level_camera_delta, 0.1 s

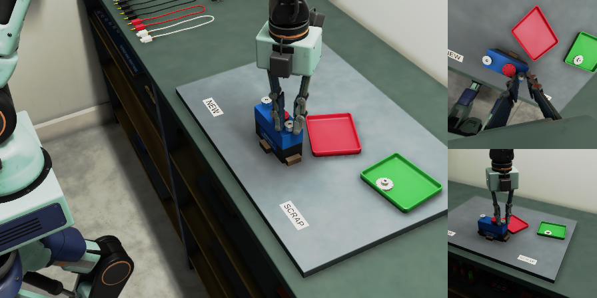R 70 647 787, 0 100 0, 92 0 -39, 20. Base. Camera 761, -5 67 74, 100 7 0

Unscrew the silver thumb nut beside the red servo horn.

R502500499500457500494 B500500500
